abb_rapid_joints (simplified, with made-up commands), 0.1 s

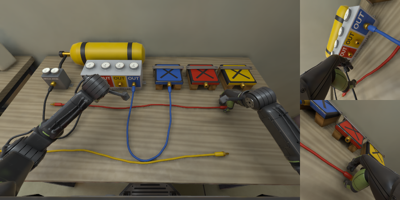R joints 10 47 -11 107 33 -70 22, 476 -365 860, -1 -6 -100, 100 -3 0, 32, tips 15 23 124, 24 70 125, 6 71 125, -10 40 66, -21 39 59. L joints 34 32 -41 115 4 -102 28, 490 239 921, 1 45 -89, -100 1 -1, 33, tips 15 -23 124, 24 -71 125, 6 -71 125, -10 -41 66, -21 -39 59. Torso joints 456. Base. Head 0 53. Camera 96 -1 1417, 60 0 -80, 0 -100 0
T_ROB_R: MoveAbsJ [9.6,47.3,-10.5,107.3,33.0,-70.1,21.9], v10, fine, tool0;
T_ROB_R: g_MoveTo 32.4;
T_ROB_R: Set_thumb [15.2,22.8,124.1];
T_ROB_R: Set_index [23.8,69.9,125.3];
T_ROB_R: Set_middle [6.3,70.5,125.4];
T_ROB_R: Set_ring [-9.6,40.3,65.7];
T_ROB_R: Set_little [-21.0,39.0,59.2];
T_ROB_L: MoveAbsJ [33.7,32.0,-41.2,114.8,3.9,-102.2,28.2], v10, fine, tool0;
T_ROB_L: g_MoveTo 32.8;
T_ROB_L: Set_thumb [14.7,-23.0,124.1];
T_ROB_L: Set_index [23.7,-70.5,125.1];
T_ROB_L: Set_middle [5.9,-70.9,125.3];
T_ROB_L: Set_ring [-9.7,-40.5,65.7];
T_ROB_L: Set_little [-21.0,-39.2,59.5];
Set_torso [456.5];
Set_base [0.0,0.0,0.0];
Set_head [0.0,53.1];

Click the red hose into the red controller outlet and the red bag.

T_ROB_R: MoveAbsJ [8.9,46.8,-10.8,106.5,32.3,-68.7,21.7], v80, fine, tool0;
T_ROB_R: Set_thumb [15.2,22.9,124.1];
T_ROB_R: Set_index [23.9,69.9,125.3];
T_ROB_R: Set_middle [6.4,70.5,125.5];
T_ROB_R: Set_ring [-9.7,40.5,64.9];
T_ROB_R: Set_little [-20.8,39.1,59.2];
T_ROB_L: MoveAbsJ [33.8,31.9,-41.3,114.7,3.9,-102.2,28.2], v10, fine, tool0;
T_ROB_L: g_MoveTo 33.0;
T_ROB_L: Set_thumb [14.7,-23.1,124.1];
T_ROB_L: Set_index [23.3,-71.1,124.9];
T_ROB_L: Set_middle [5.8,-70.8,125.4];
T_ROB_L: Set_ring [-9.7,-40.6,65.1];
T_ROB_L: Set_little [-21.6,-38.9,59.6];
Set_base [0.2,0.1,0.0];
